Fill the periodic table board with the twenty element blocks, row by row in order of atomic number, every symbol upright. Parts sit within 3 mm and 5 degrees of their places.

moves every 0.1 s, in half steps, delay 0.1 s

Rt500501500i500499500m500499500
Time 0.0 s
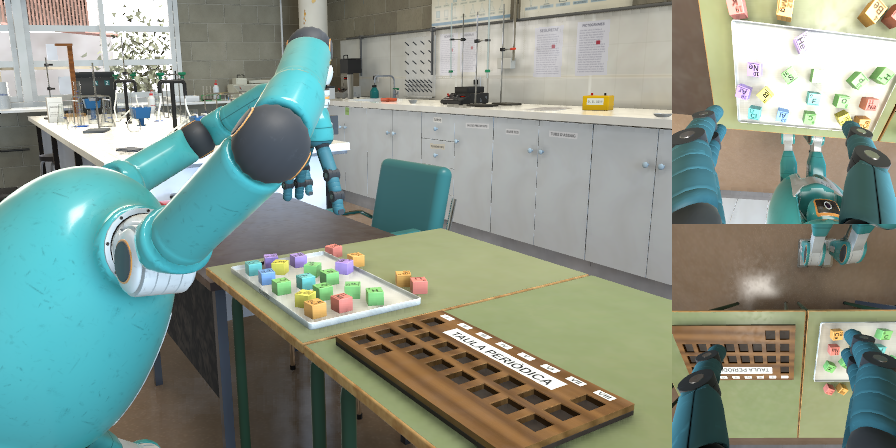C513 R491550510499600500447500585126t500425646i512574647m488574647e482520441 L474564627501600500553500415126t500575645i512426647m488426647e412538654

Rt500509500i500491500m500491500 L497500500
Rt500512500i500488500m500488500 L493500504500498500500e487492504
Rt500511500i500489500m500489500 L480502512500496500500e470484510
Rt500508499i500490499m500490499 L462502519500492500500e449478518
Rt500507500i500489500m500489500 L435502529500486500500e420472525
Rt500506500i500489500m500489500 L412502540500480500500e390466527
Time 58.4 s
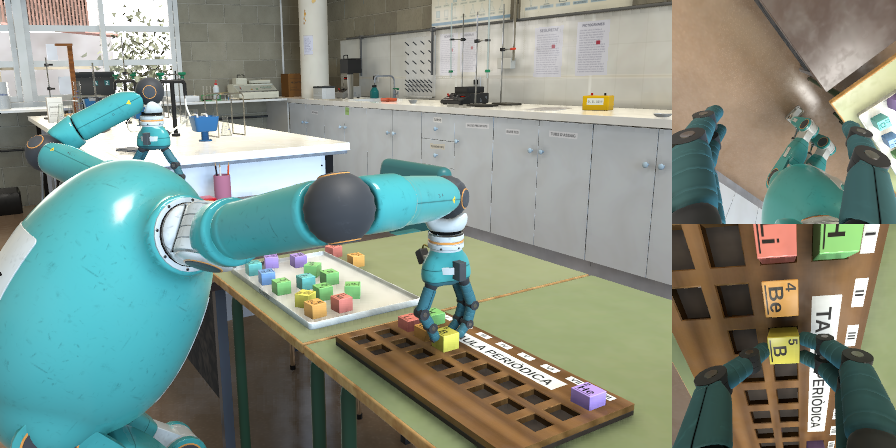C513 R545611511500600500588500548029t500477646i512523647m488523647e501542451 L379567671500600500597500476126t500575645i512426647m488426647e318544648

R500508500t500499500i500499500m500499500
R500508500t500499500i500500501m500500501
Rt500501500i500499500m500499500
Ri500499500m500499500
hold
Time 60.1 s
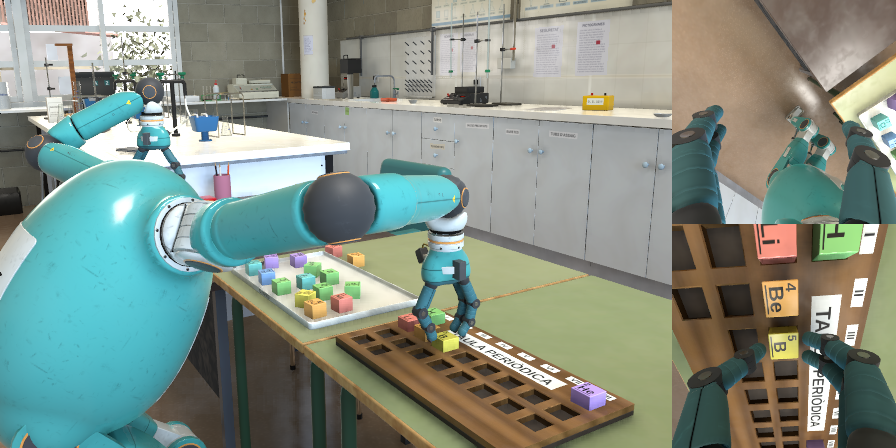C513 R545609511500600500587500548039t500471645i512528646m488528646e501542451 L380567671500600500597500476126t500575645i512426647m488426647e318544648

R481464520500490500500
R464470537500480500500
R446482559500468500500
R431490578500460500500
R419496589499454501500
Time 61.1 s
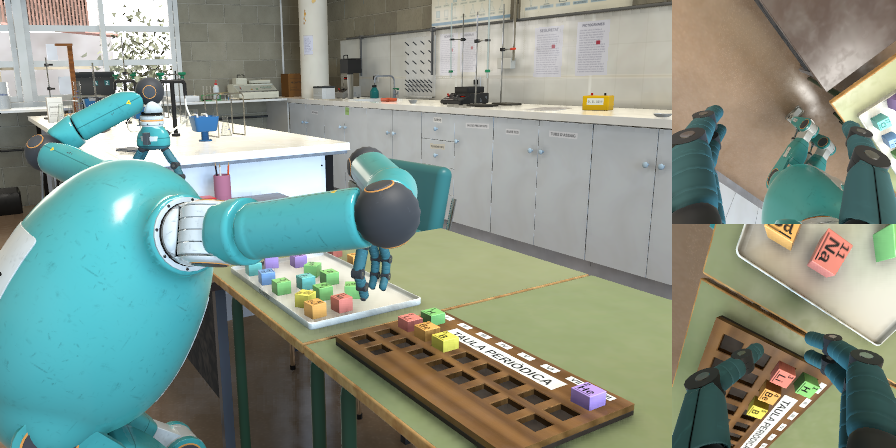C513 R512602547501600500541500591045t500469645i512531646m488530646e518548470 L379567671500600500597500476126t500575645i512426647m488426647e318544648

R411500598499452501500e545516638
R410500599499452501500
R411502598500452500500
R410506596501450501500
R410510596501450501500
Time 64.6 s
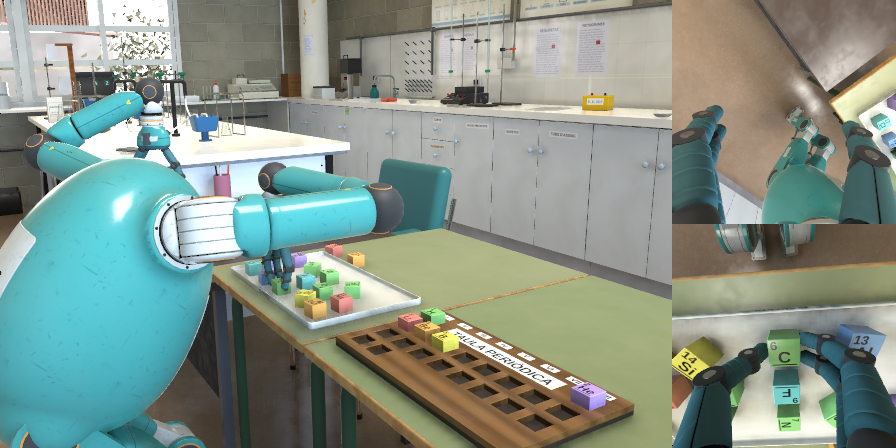C513 R465615597500600500452500588031t500476645i512524646m488524646e520562546 L379567671500600500597500476126t500575645i512426647m488426647e318544648

R500488500
R500482500
R500474500
R500468500
R500462497
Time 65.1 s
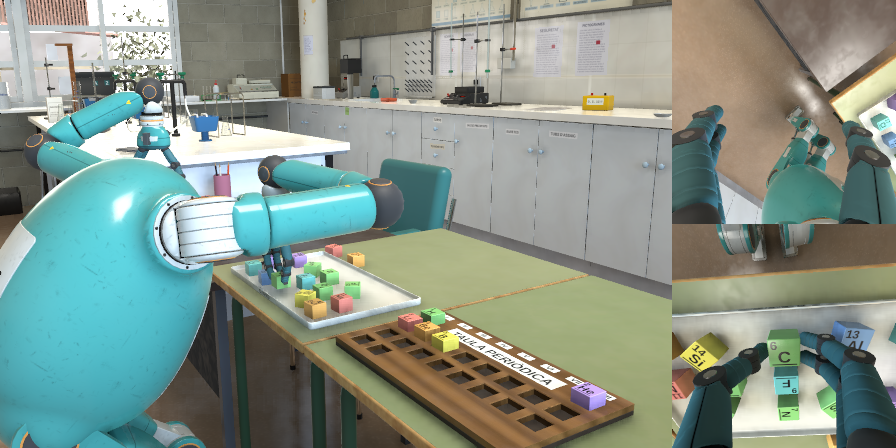C513 R466610597500600500452500588031t500476645i512524646m488524646e519560546 L380567671500600500597500476126t500575645i512426647m488426647e318544648

R504460493500504500500
R515462481500516500500
R531468466500530500500
R551478444500552500500
R568490424500574500500
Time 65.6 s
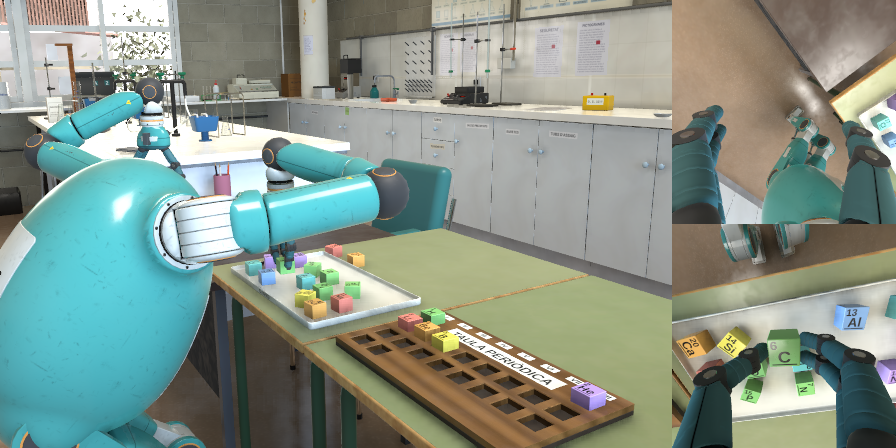C513 R470600592500600500467500594031t500476645i512524646m488524646e521554541 L379567671500600500597500476126t500575645i512426647m488426647e318544648

R582498410501586501500e536488362
R589500399500592503500e523486347
R593500395499594501500e507486337
R593500395500594500500
R593500395500594500500
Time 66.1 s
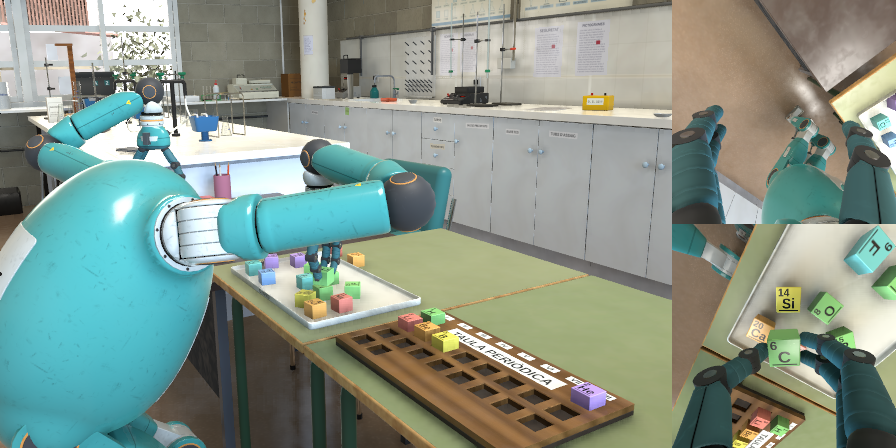C513 R493600566499600501547500588031t500476645i512524646m488524646e528551504 L380567671500600500597500476126t500575645i512426647m488426647e318544648

R593500395499594501500
R593500395499594501500
R592500397499596499500
R592500397499594499500
R594500397500594500500
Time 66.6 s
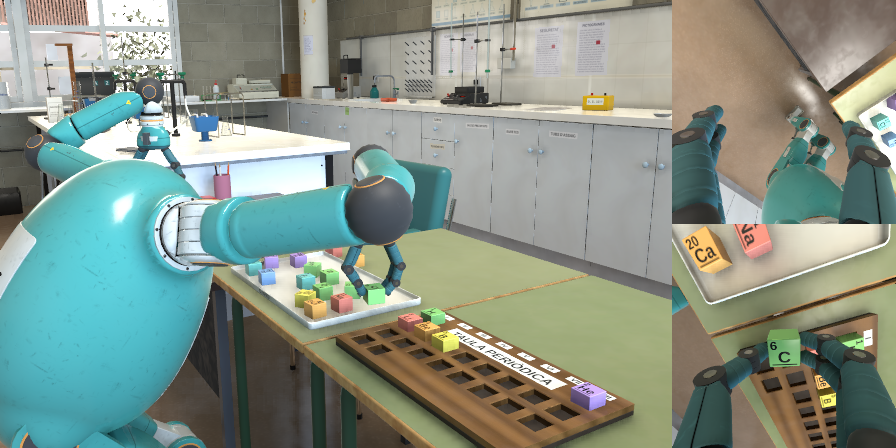C513 R521600535499600500600501510031t500476645i512524646m488524646e511544461 L379567671500600500597500476126t500575645i512426647m488426647e318544648

R594500397500594500500
R592504397499594499500
R586512402499592499500
R581520411500586500500
R565524430500572500500
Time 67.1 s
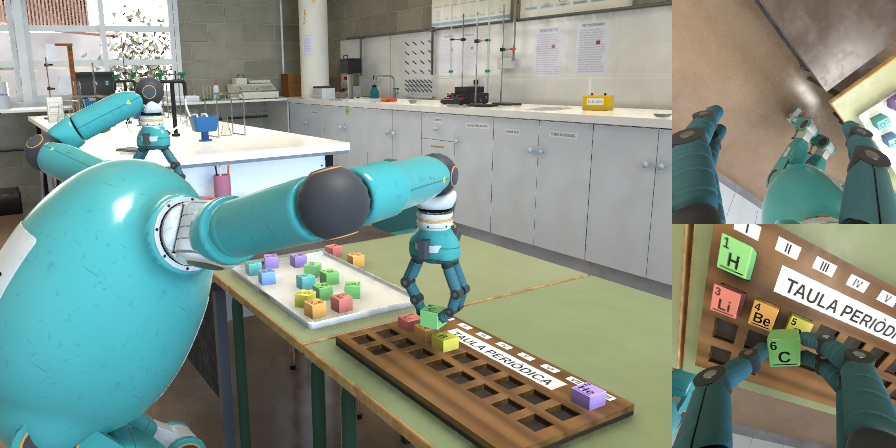C513 R543602510499600500577501436031t500476645i512524646m488524646e500540450 L379567671500600500597500476126t500575645i512426647m488426647e318544648

R547526448499554499500
R528522468499532499500
R514518486499514499500
R504512496
R500506500
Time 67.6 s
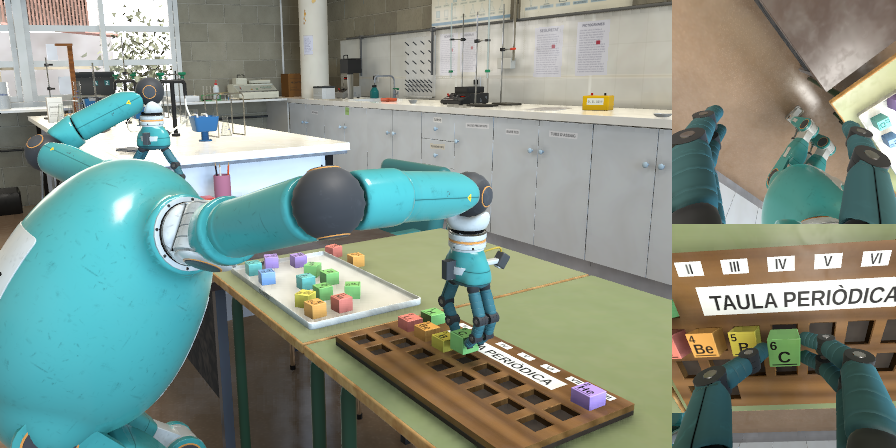C513 R552608500499600500549500413031t500476645i512524646m488524646e498539449 L379567671500600500597500476126t500575645i512426647m488426647e318544648

R499502501501500499500
hold
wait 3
Rt500508498i500494499m500494499
R501504499t500512496i500491498m500491498
R501508499t500513495i500490497m500490497
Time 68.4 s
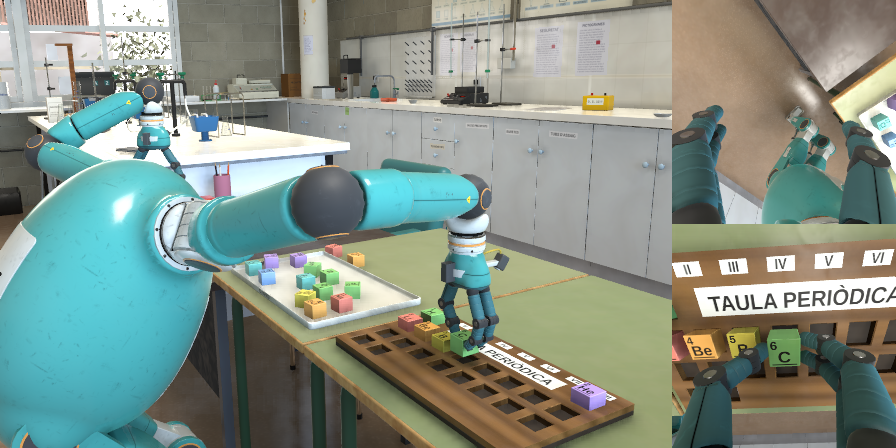C513 R552608500500600500549500413030t500476645i512524646m488524646e498539449 L379567671500600500597500476126t500575645i512426647m488426647e318544648

R500508500t500513495m500490497
R500508500
R500508500
R500508500
R500508500
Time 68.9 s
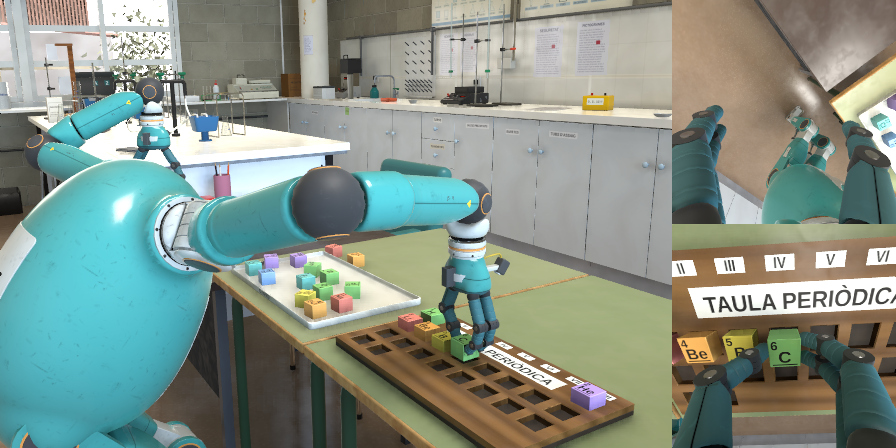C513 R552610500500600500549500413029t500477645i512523646m488523646e498540449 L379567671500600500597500476126t500575645i512426647m488426647e318544648

R500508500t500511497i500491498
R500508500m500491498
Rt500510497i500492498
R500502500t500510497m500492498
Rt500509497i500493498m500493498
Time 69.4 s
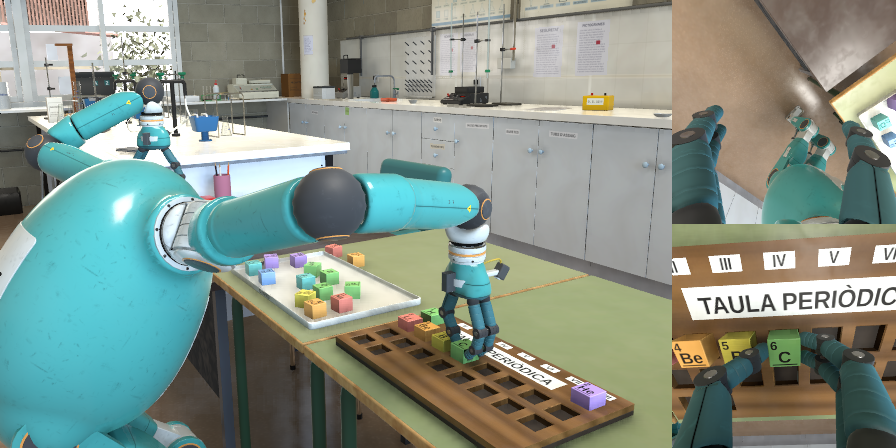C513 R552612500500600500549500413029t500477645i512523646m488523646e498540449 L380567671500600500597500476126t500575645i512426647m488426647e318544648

Rt500508498i500494499
Rt500507498m500494499
Rt500504499i500497499m500497499
Rt500501500i500499500m500499500
Rt500499500i500501500m500501500
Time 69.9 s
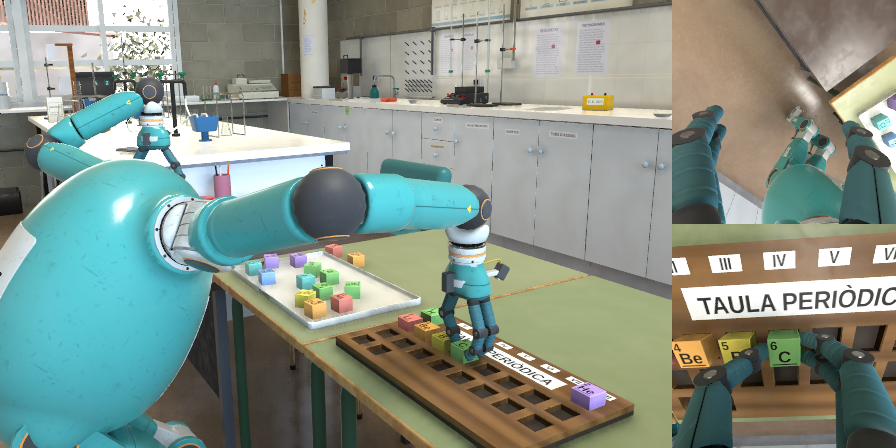C513 R552612500500600500549500413030t500476645i512524647m488524647e498540449 L379567671500600500597500476126t500575645i512426647m488426647e318544648

Rt500497500i500503500m500503500
hold
hold
Ri500500499
Ri500499500
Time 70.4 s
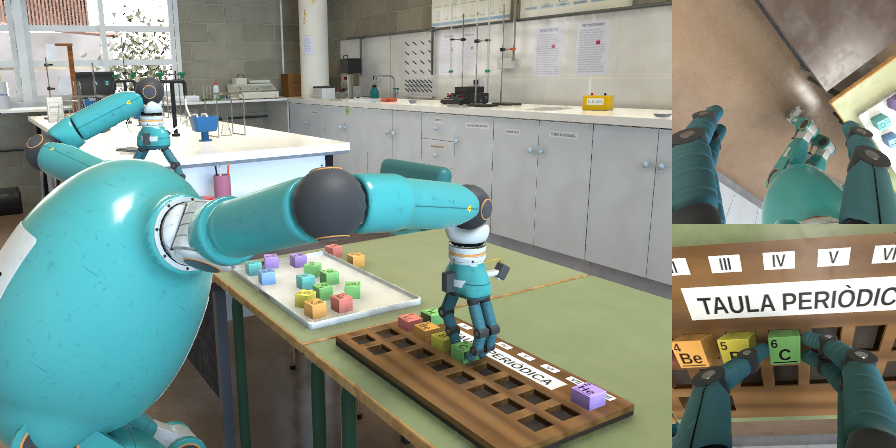C513 R552612499500600500549500413035t500475645i512526646m488527647e498540449 L380567671500600500597500476126t500575645i512426647m488426647e318544648

Rt500498500
R500500500m500499500
R500496500
R500490500t500498500
R500480500
R499470501
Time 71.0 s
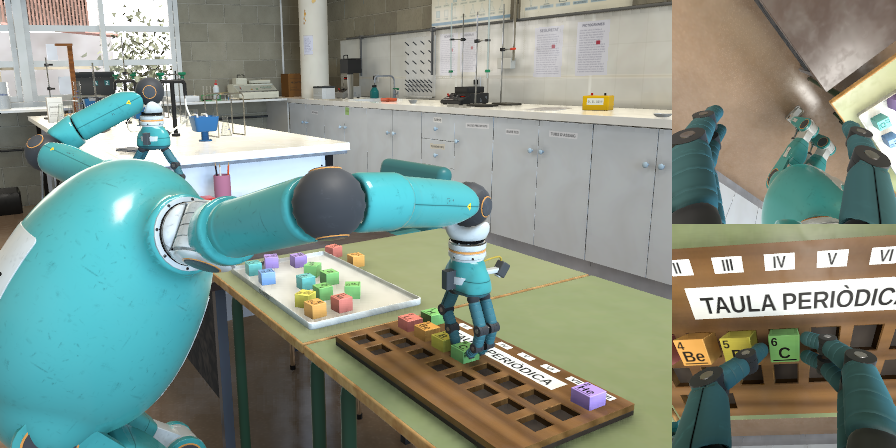C513 R552611499500600500549500413036t500473645i512526647m488526647e498540449 L379567671500600500597500476126t500575645i512426647m488426647e318544648

R493466510500492500500t500496500i500504500m500504500
R486466523499482501500
R477470544499464501500i500504500m500504500
R466480570500444500500t500498500
R455490587500428500500
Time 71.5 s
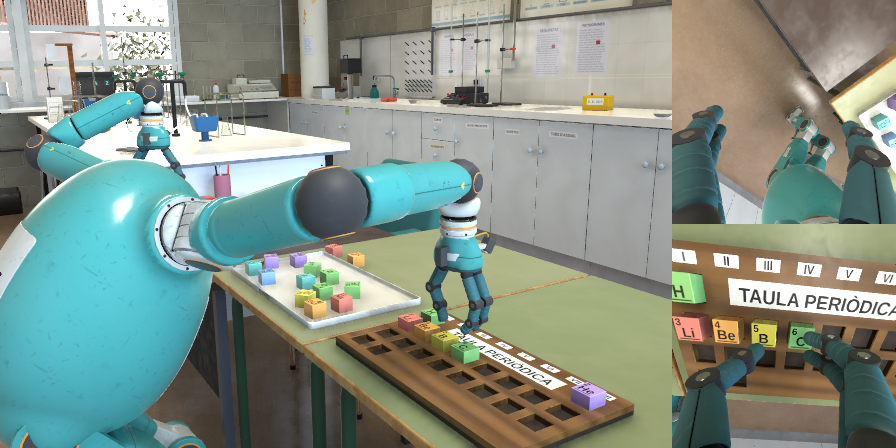C513 R547602509500600500570500429044t500469645i512530647m488530647e500540451 L379567671500600500597500476126t500575645i512426647m488426647e318544648

R447496601500416500500
R442500608500412500500e553522551
R441500613500412500500e559522565
R440498614500412500500e561522578
R440502614500412500500e559524588
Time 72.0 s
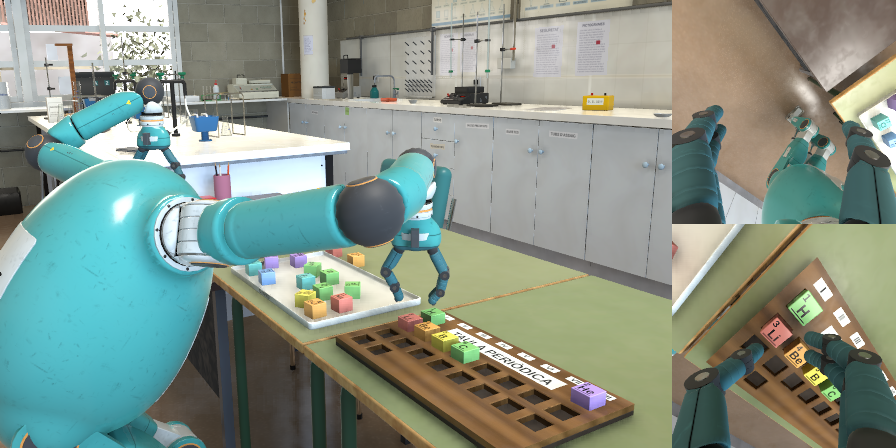C513 R533601535500600500600500494045t500469645i512530647m488530647e512545461 L379567671500600500597500476126t500575645i512426647m488426647e318544648

R441500613500412500500
R441500613500412500500
R441500613500412500500
R440500614500412500500
R440500614500412500500e519512624
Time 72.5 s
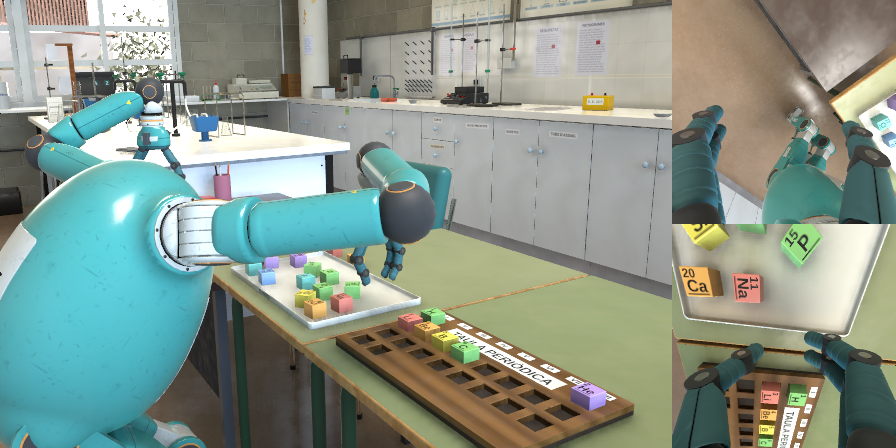C513 R517601566500600500572500570045t500468645i512530647m488530647e526552489 L380567671500600500597500476126t500575645i512426647m488426647e318544648

R441502613500412500500e506510629
R441504613500410500500e496512625
R440510611500410500500e484510626
R444514607500414500500
R449518596501420501500
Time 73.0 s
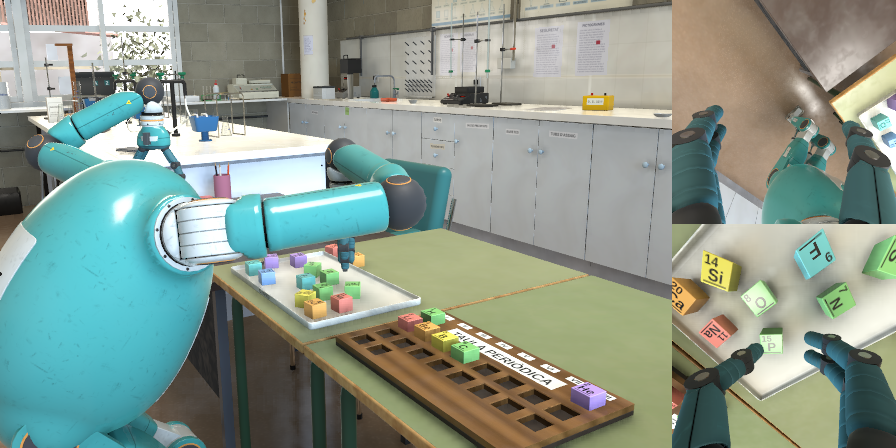C513 R501603597500600499496501600045t500468645i512530647m488530647e527555525 L380567671500600500597500476126t500575645i512426647m488426647e318544648

R460518576501432501500
R471514553501450499500
R482508533501470499500
R492504514
R499502504501496501500
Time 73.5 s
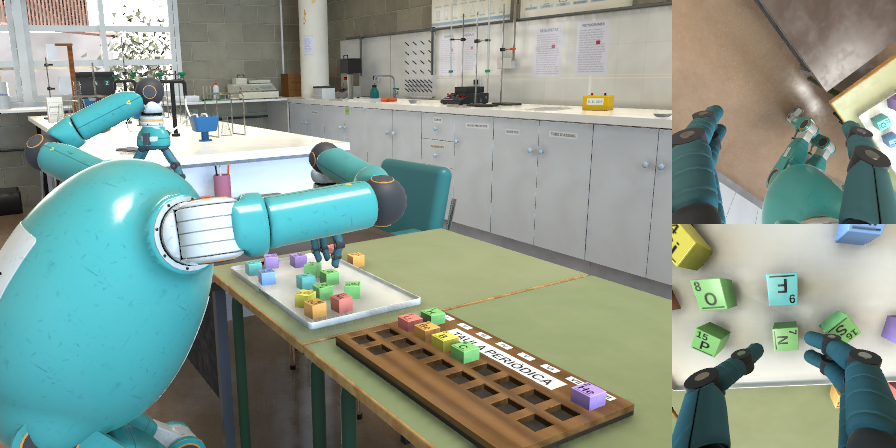C513 R493607612500600499451501587045t500468645i512530647m488530647e521558544 L379567671500600500597500476126t500575645i512426647m488426647e318544648

hold
hold
R500500500
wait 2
R500510500
R500520500
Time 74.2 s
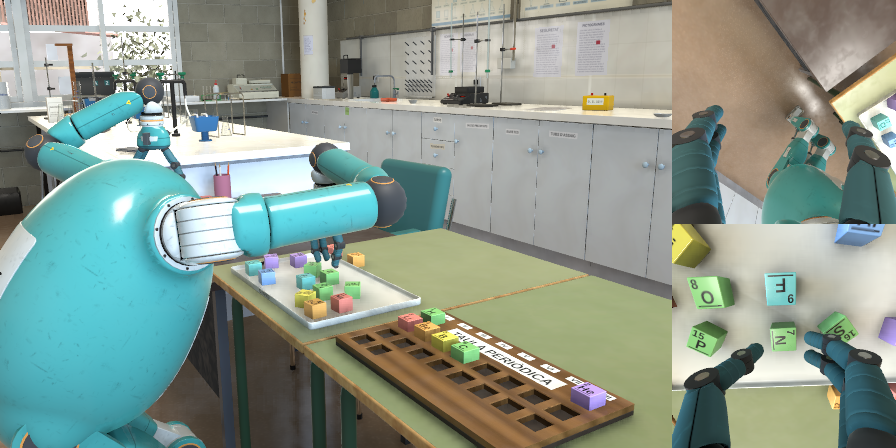C513 R493607613499600500450500587045t500468645i512530647m488530647e520559544 L379567671500600500597500476126t500575645i512426647m488426647e318544648

R500528500
R500532500t500503501i500497500m500497500
R500530500t500502500
R500520500t500502500i500497500m500496500
R500510500t500505500i500495500m500495500
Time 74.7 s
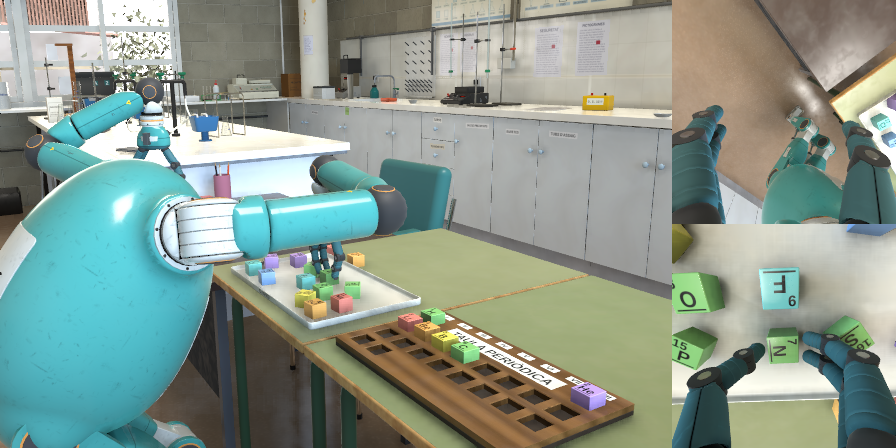C513 R493614613499600500450500587041t500470645i512528647m488528647e521563544 L380567671500600500597500476126t500575645i512426647m488426647e318544648

Ri500495500m500495500
Rt500505500i500495500m500495500
Rt500501500i500499500m500499500
Rt500504499i500497499m500497499
hold
Rt500505499i500496499m500496499
hold
R500498500
R500494500
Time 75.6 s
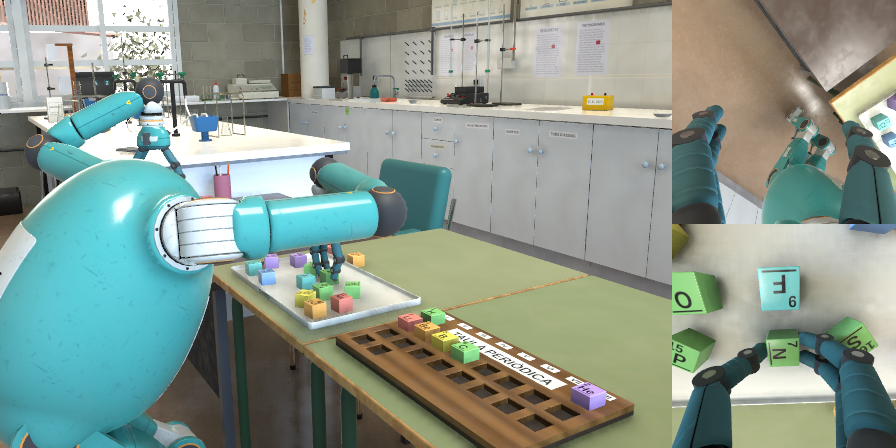C513 R493615613499600500450500587031t500475646i512523646m488523647e521563544 L379567671500600500597500476126t500575645i512426647m488426647e318544648

R500488500
R500482500
R500474500
R500466500
R500460497e499468501
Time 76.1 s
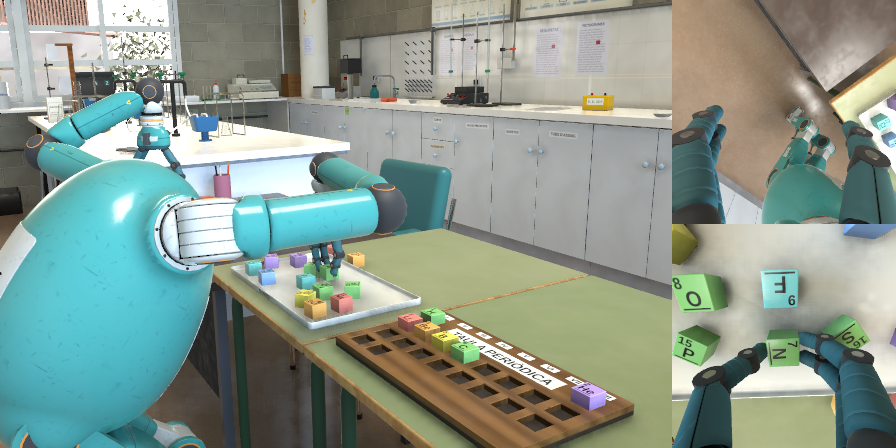C513 R493611613499600500450500587031t500475646i512523646m488523647e521561544 L380567671500600500597500476126t500575645i512426647m488426647e318544648

R503460491501502499500e501470496
R511462477501508499500
R522468460500514500500
R534478436500524500500
R547490414499534501500
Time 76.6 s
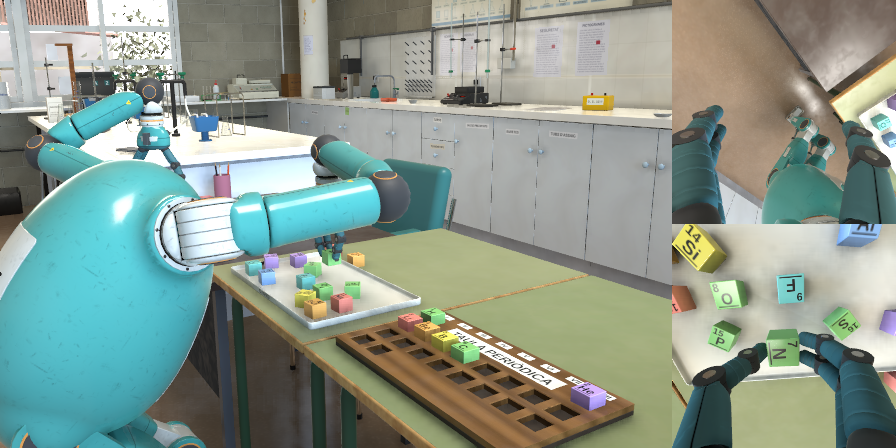C513 R495601608500600501455500589031t500475646i512523646m488523647e522555539 L379567671500600500597500476126t500575645i512426647m488426647e318544648

R556496396499540501500
R560500386500542500500e522494374
R563500380500542500500e510486365
R563500380499542501500
R563500380499542501500
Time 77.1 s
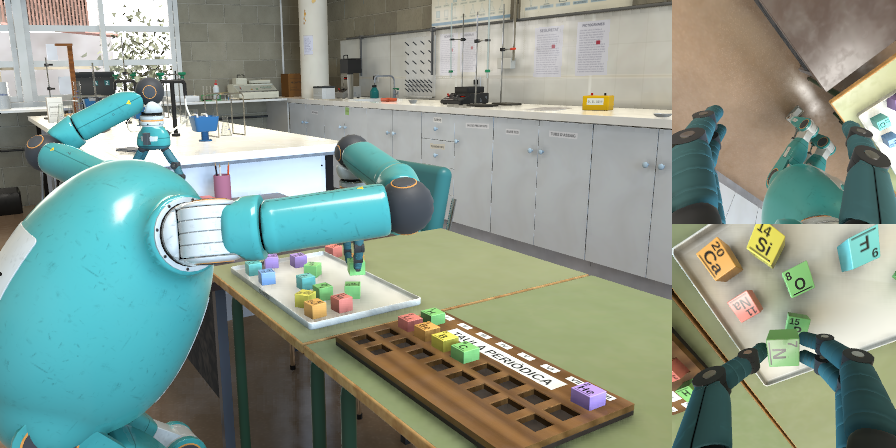C513 R510600580500600501490499599031t500475646i512523646m488523647e529554508 L380567671500600500597500476126t500575645i512426647m488426647e318544648

R563500380499542499500
R563500380499542499500
R562500382499542501500
R563500383499542501500
R564500382500544500500
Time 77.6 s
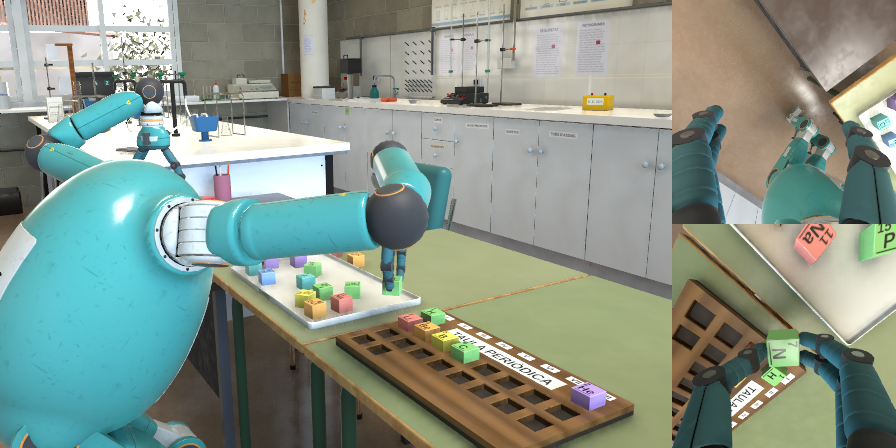C513 R527600547500600500529500596031t500475646i512523646m488523647e520550473 L379567671500600500597500476126t500575645i512426647m488426647e318544648

R563500380500542500500
R562500382500542500500
R563502383500542500500
R563504383500542500500
R559512387499542499500
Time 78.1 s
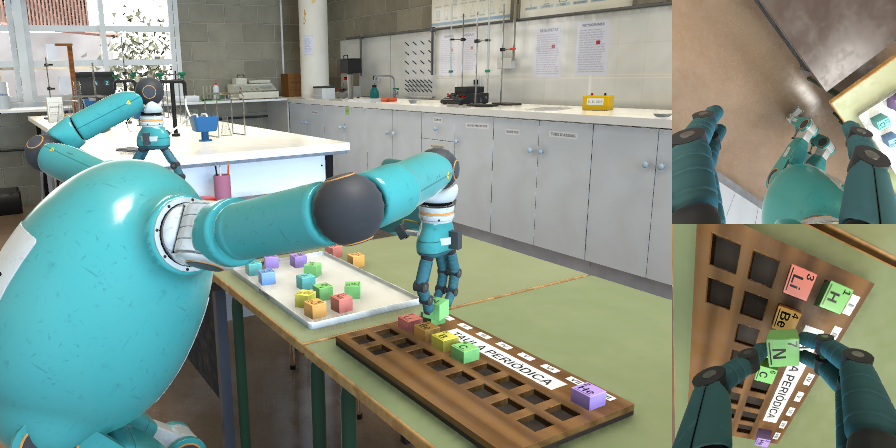C513 R544600515500600501564500577031t500475646i512523646m488523647e503542452 L379567671500600500597500476126t500575645i512426647m488426647e318544648

R555520397499540499500
R544524417500534500500
R533526440500524500500
R519522466499514499500
R508518483
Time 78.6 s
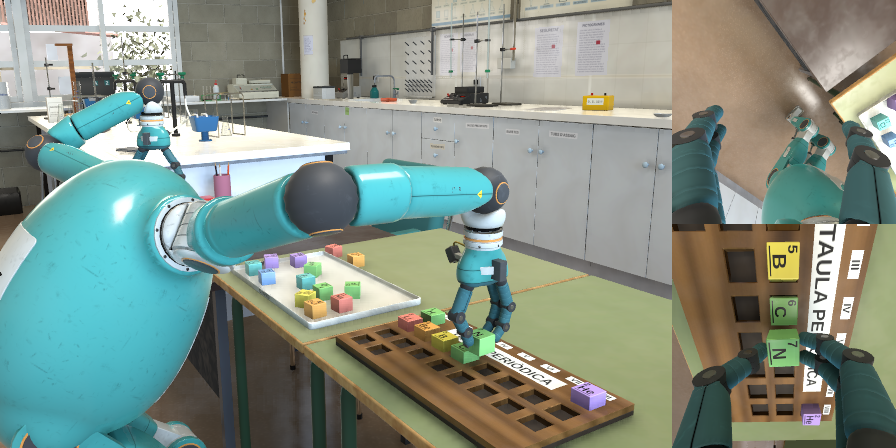C513 R557605490500600501586500552031t500475646i512523646m488523647e496538448 L379567671500600500597500476126t500575645i512426647m488426647e318544648

R503512494499502499500
hold
hold
hold
hold
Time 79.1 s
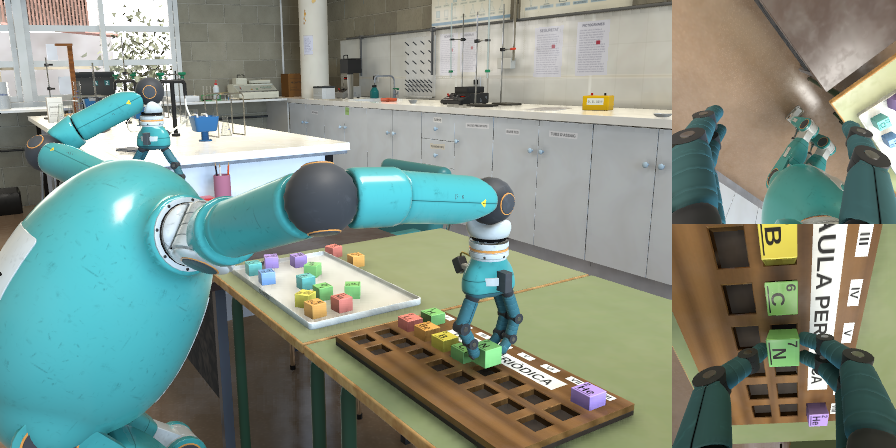C513 R558608488500600500587500549031t500475646i512523646m488523647e496538448 L379567671500600500597500476126t500575645i512426647m488426647e318544648

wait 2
R501502501t500508498i500495499m500494499
R500506503t500513496i500491498m500491498
R500510503t500513495i500490497m500490497
R500510500t500514495i500489497m500489497
R500508500
R500508500t500513496
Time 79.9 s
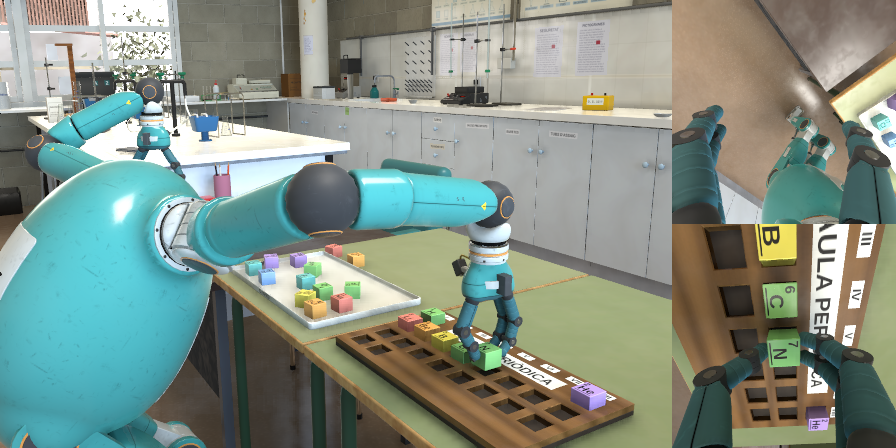C513 R558609488500600500587500549029t500477645i512523647m488523647e496538448 L380567671500600500597500476126t500575645i512426647m488426647e318544648

R500510500
R500508500
R500508500
R500508500
R500508500t500507498i500494498m500494498
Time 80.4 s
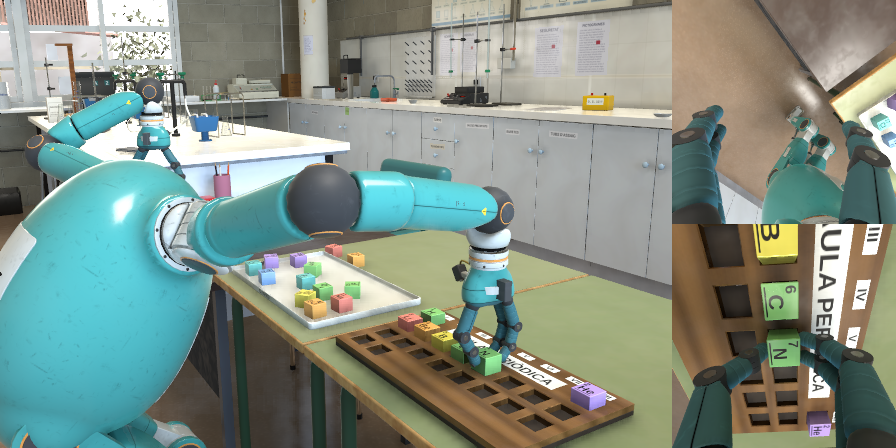C513 R558612488500600500587500549029t500477645i512523647m488523647e497539448 L379567671500600500597500476126t500575645i512426647m488426647e318544648

R500508500t500501500i500499500m500499500
Rt500501500
R500502500t500501500i500499500m500499500
hold
hold
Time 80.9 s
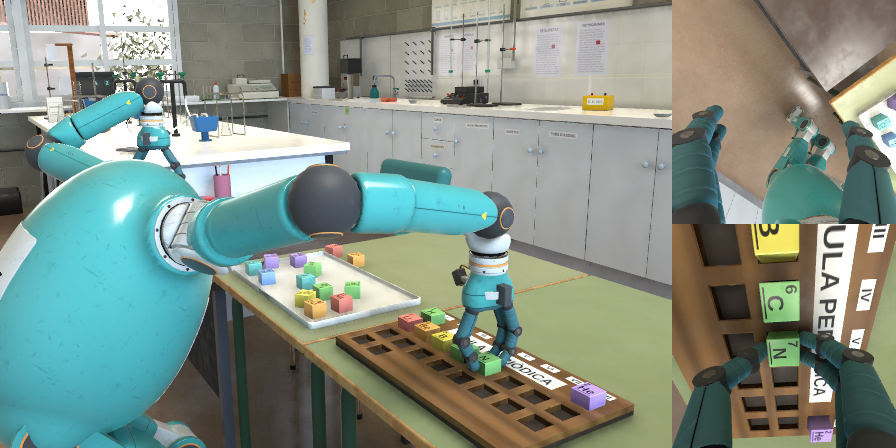C513 R558613488500600500587500549031t500475646i512524647m488523647e497539448 L379567671500600500597500476126t500575645i512426647m488426647e318544648

hold
Rt500497499i500504499m500504499
hold
Rt500497499i500505500m500505500
Ri500502500m500502500
Rt500499500
Rt500500501
R500494500
R500488500
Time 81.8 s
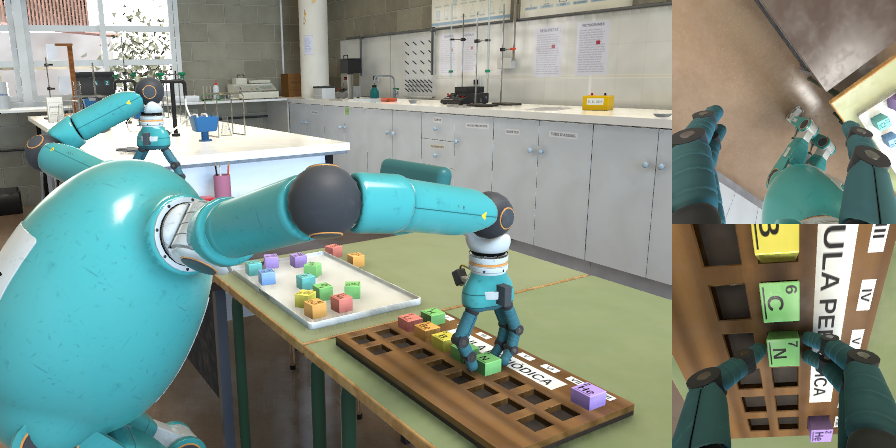C513 R558613488500600500587500549039t500471645i512528646m488528646e497539448 L379567671500600500597500476126t500575645i512426647m488426647e318544648

R500478500
R499468501
R493462510500496500500t500497500i500503500m500503500e496502496
R483464523500490500500
R468470544500480500500
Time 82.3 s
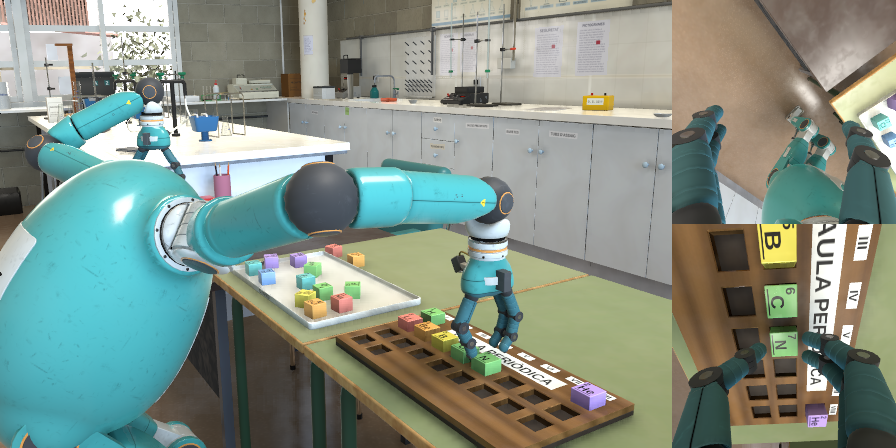C513 R557607489500600500587500550040t500471646i512528646m488528646e496538448 L379567671500600500597500476126t500575645i512426647m488426647e318544648

R453478566499468501500
R439488586499458501500
R431496600500454500500
R425500606500452500500
R423500609501450501500
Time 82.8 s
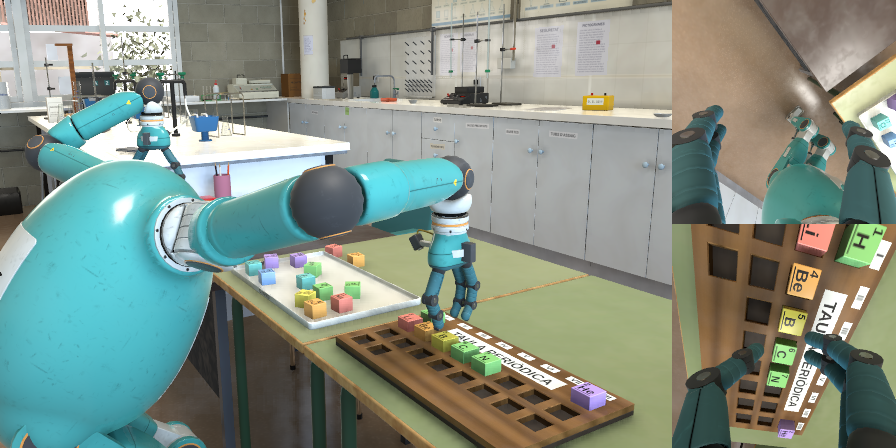C513 R544602508501600500567500574044t500469646i512530646m488530646e498539449 L379567671500600500597500476126t500575645i512426647m488426647e318544648

R424500610501450501500
R424500610499452501500e566530564
R423502609499452501500e568526579
R424500610500450500500
R423500612501450501500
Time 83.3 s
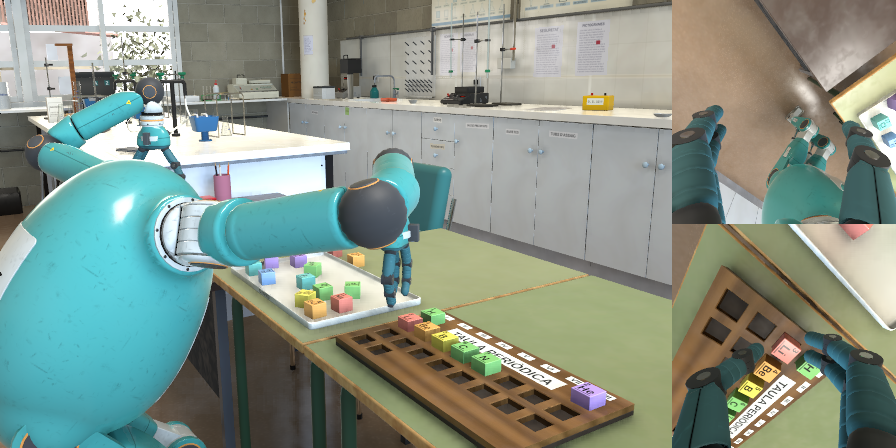C513 R523601538500600499527500596045t500469646i512530646m488530646e514547464 L380567671500600500597500476126t500575645i512426647m488426647e318544648

R423502612501452501500
R424504610500452500500
R423510609500450500500e531520638
R427514604501452501500e515518634
R435516593501456501500e502516622
